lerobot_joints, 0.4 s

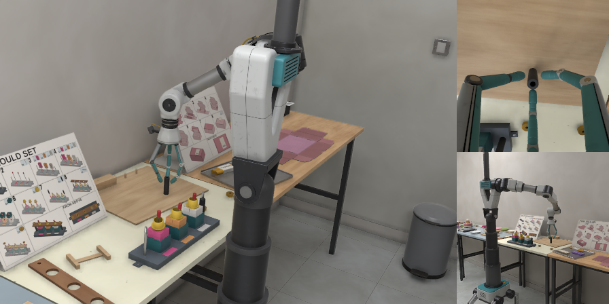R joints 72 66 -107 80 -93 56 -36, 469 -432 869, 0 0 -100, -61 -79 0, 33, tips 0 -23 199, 20 11 199, -19 11 199. Torso joints 540. Base. Camera -387 1265 1705, 32 -88 -35, -92 -38 9
{"j1.pos": 72.0, "j2.pos": 65.9, "j3.pos": -106.8, "j4.pos": 80.4, "j5.pos": -93.1, "j6.pos": 55.9, "j7.pos": -35.6, "grip.pos": 19, "thumb_x.pos": 0.0, "thumb_y.pos": -22.7, "thumb_z.pos": 198.9, "index_x.pos": 20.4, "index_y.pos": 11.5, "index_z.pos": 199.1, "middle_x.pos": -19.4, "middle_y.pos": 11.1, "middle_z.pos": 199.0, "t1.pos": 540.2, "forward.pos": 0.0, "left.pos": 0.0, "turn_left.pos": 0.0}

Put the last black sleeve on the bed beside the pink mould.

{"j1.pos": 71.9, "j2.pos": 65.8, "j3.pos": -106.7, "j4.pos": 80.2, "j5.pos": -93.0, "j6.pos": 55.8, "j7.pos": -35.7, "grip.pos": 10, "thumb_x.pos": 0.0, "thumb_y.pos": -16.7, "thumb_z.pos": 198.6, "index_x.pos": 13.7, "index_y.pos": 8.2, "index_z.pos": 198.1, "middle_x.pos": -12.9, "middle_y.pos": 7.2, "middle_z.pos": 198.0, "t1.pos": 540.2, "forward.pos": 0.1, "left.pos": 0.0, "turn_left.pos": 0.0}
